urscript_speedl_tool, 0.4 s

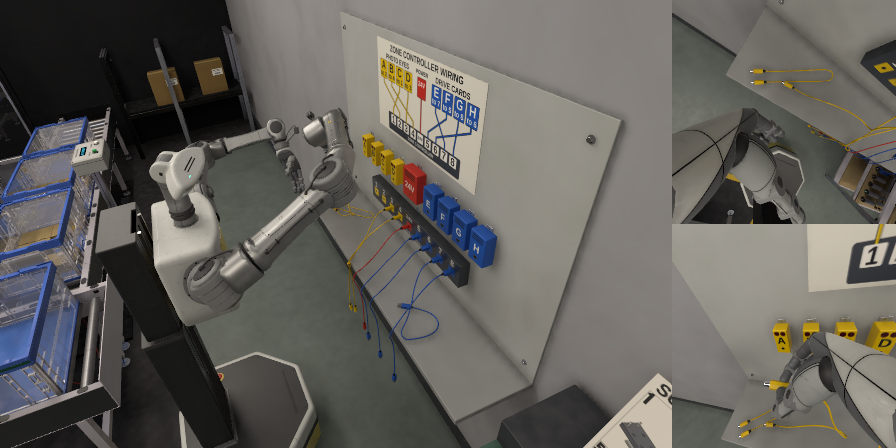R -77 724 1412, -29 75 60, 94 11 31, 0, tips 18 38 122, 20 60 123, 7 48 68, -11 46 60. L -249 866 1448, 11 38 -92, -24 -89 -40, 104, tips 9 10 133, 25 -112 135, 6 -113 135, -11 -113 131. Base. Camera 1856, -6 60 80, 100 10 0

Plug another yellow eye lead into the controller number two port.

speedl(in_tool([0.146, 0.007, -0.193, -0.22, 0.10, 0.41]), a=5) # right
rq_move(254) # right
set_thumb([0.000, 0.000, 0.000]) # right
set_index([0.000, 0.000, 0.000]) # right
set_middle([0.000, 0.000, 0.000]) # right
set_ring([0.000, 0.000, 0.000]) # right
speedl(in_tool([0.000, 0.000, 0.000, 0.00, 0.00, 0.00]), a=5) # left
rq_move(0) # left
set_thumb([0.000, 0.000, 0.000]) # left
set_index([0.000, 0.000, 0.000]) # left
set_middle([0.000, 0.000, 0.000]) # left
set_ring([0.000, 0.000, 0.000]) # left
set_base([0.000, 0.000, 0.000])
